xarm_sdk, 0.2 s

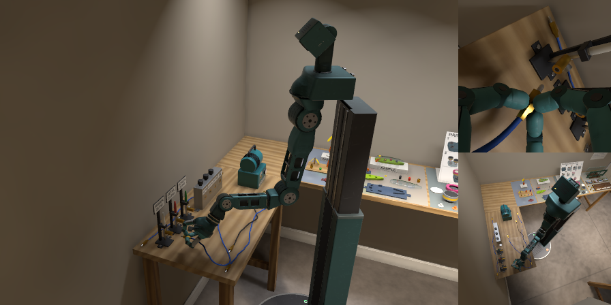R 554 51 912, 71 -30 -64, -5 -92 38, 9, tips 0 -16 136, 7 4 136, -13 7 136. Base. Camera 418 1358 1930, -3 -90 -43, -100 3 1
arm.set_servo_cartesian([554.3, 51.3, 911.5, 149.1, -41.9, 18.9])
arm.set_gripper_position(51)
arm.move_thumb(0.0, -15.7, 136.2)
arm.move_index(6.5, 3.8, 136.0)
arm.move_middle(-12.9, 7.4, 136.4)
base.move(0.0, 0.0, 0.0)

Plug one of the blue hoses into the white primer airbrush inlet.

arm.set_servo_cartesian([572.0, 39.0, 903.4, 149.5, -41.5, 17.4])
arm.set_gripper_position(0)
arm.move_thumb(0.0, -5.8, 129.1)
arm.move_index(2.7, 0.9, 133.2)
arm.move_middle(-1.9, -2.6, 125.5)
base.move(-0.1, 0.0, 0.0)
